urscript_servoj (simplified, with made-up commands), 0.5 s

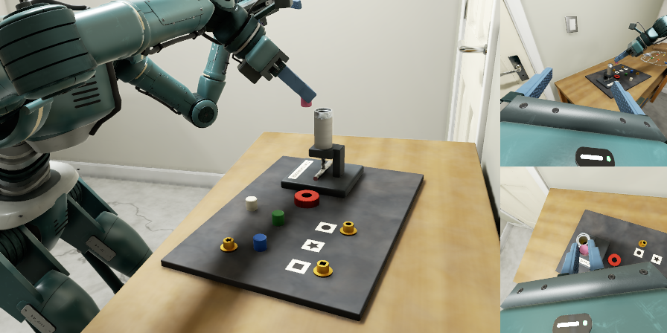R joints 111 39 -94 111 -111 69 63, 540 -87 178, 68 20 -71, 28 -96 0, 17. L joints 34 30 30 118 -91 89 -34, 452 294 269, 66 -75 -8, -73 -63 -27, 110. Torso joints 293. Base. Camera 591 -880 380, -17 91 -39, 98 16 -6
right: servoj([1.9312, 0.6754, -1.6457, 1.9364, -1.9345, 1.1960, 1.0983])
right: rq_move(214)
left: servoj([0.5877, 0.5214, 0.5165, 2.0535, -1.5805, 1.5561, -0.5954])
left: rq_move(0)
set_torso([0.293])
set_base([0.000, 0.000, 0.0000])

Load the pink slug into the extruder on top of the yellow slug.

right: servoj([1.9280, 0.6636, -1.6431, 1.9214, -1.9405, 1.1895, 1.0921])
right: rq_move(221)
